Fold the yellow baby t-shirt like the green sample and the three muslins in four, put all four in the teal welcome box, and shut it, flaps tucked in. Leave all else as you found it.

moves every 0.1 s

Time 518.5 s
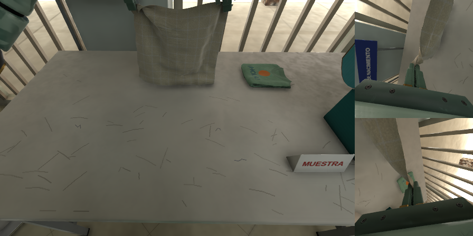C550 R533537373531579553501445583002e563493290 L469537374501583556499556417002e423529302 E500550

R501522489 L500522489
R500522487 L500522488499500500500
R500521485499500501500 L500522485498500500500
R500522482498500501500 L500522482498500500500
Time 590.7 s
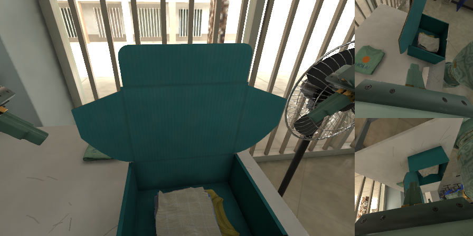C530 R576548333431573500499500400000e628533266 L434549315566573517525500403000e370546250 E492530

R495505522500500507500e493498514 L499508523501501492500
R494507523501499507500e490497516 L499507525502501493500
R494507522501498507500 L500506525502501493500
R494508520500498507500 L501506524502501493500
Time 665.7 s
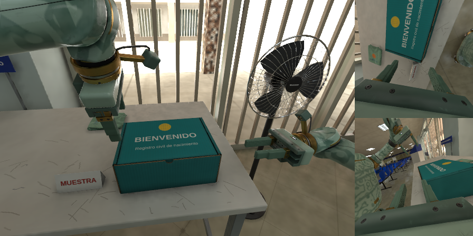C530 R548572334401500488488507599040e621566272 L465548330495594534511534407080e406511276 E492530

R511493495500500500523
R516489493
R519487492500500500515
R520487491
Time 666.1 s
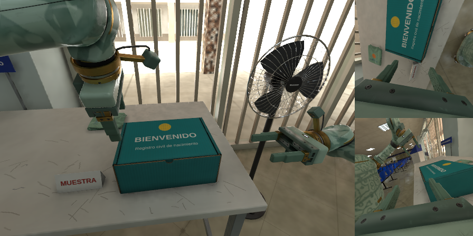C530 R554568332401500488488508599078e624563268 L465548330495594534511534407080e406511276 E492530

R521487491500500500515
R521486491
R520486492500500500507
R515489494
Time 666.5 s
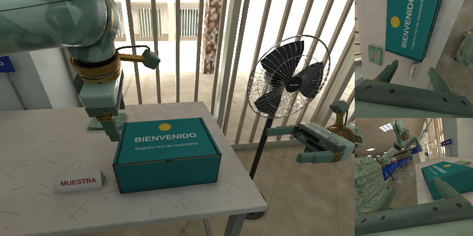C530 R563562328401500488488508599100e628559263 L465548330495594534511534407080e406511276 E492530

R511493495
hold
R502499499
hold
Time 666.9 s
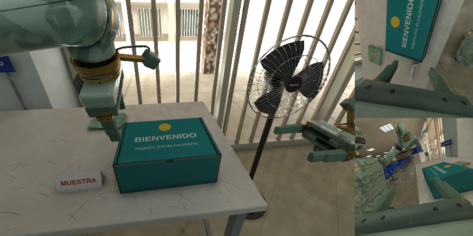C530 R566561327401500488488508599100e629557262 L465548330495594534511534407080e406511276 E492530

hold
R499499499
hold
hold
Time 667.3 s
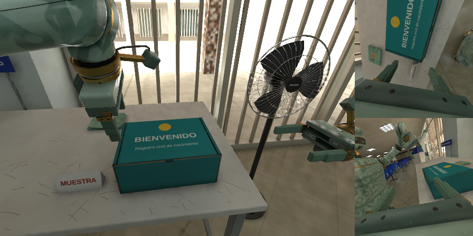C530 R566560327401500488488508599100e629557262 L465548330495594534511534407080e406511276 E492530

hold
hold
hold
hold
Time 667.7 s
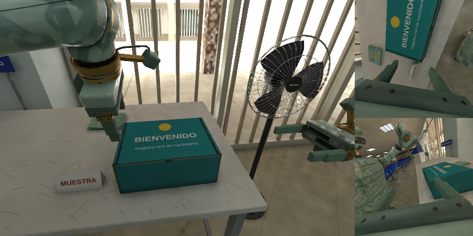C530 R566560327401500488488508599100e629557262 L465548330495594534511534407080e406511276 E492530

hold
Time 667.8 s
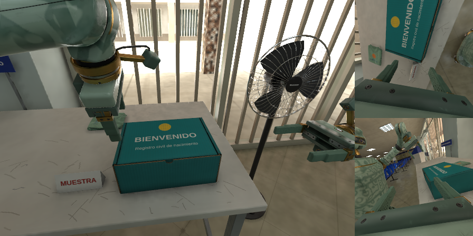C530 R566560327401500488488508599100e629557262 L465548330495594534511534407080e406511276 E492530

hold
hold
hold
hold
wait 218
done
